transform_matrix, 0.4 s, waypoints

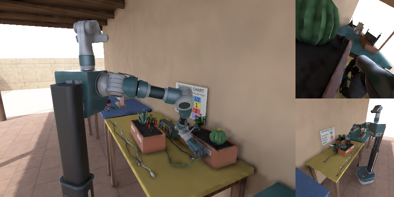R 346 -577 30, 1 -34 -94, -72 -66 23, 1, tips 17 35 106, 19 57 107, 6 45 62, -10 43 56, -22 42 51. Base. Camera -608 -580 626, 91 35 -23, 36 -93 -1
matrix: 0.697 -0.717 0.012 0.346 -0.670 -0.658 -0.343 -0.577 0.254 0.231 -0.939 0.030; gripper: 0.001; thumb: 0.017 0.035 0.106; index: 0.019 0.057 0.107; middle: 0.006 0.045 0.062; ring: -0.010 0.043 0.056; little: -0.022 0.042 0.051
base: 0.000 0.000 0.000

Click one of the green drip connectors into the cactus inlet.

matrix: 0.699 -0.715 -0.008 0.350 -0.679 -0.660 -0.321 -0.581 0.224 0.230 -0.947 0.030; gripper: 0.000; thumb: 0.021 0.049 0.098; index: 0.022 0.040 0.095; middle: 0.006 0.044 0.063; ring: -0.010 0.044 0.055; little: -0.021 0.041 0.051
base: 0.000 0.000 -0.001
